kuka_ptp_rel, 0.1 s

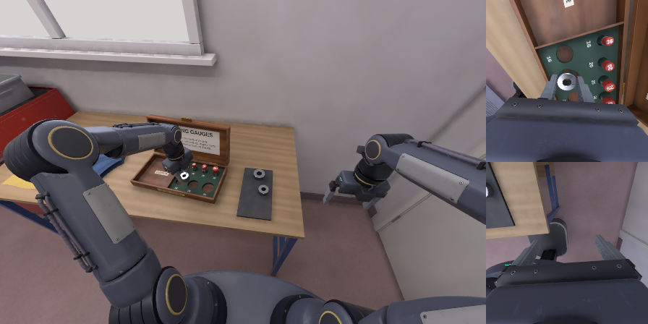R joints 1 5 3 109 -22 68 10, 378 -266 991, 0 0 -100, 0 -100 0, 110. L joints 21 31 13 91 -32 59 71, 490 329 881, 0 0 -100, 90 -43 0, 37. Torso joints 467. Base. Head 8 47. Camera 51 11 1480, 67 10 -73, 14 -99 0

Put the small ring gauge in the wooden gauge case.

L: PTP_REL {A1 0.94, A2 0.78, A3 -0.50, A4 -1.18, A5 0.42, A6 -0.22, A7 -0.60}
L: GRIP(27.4)
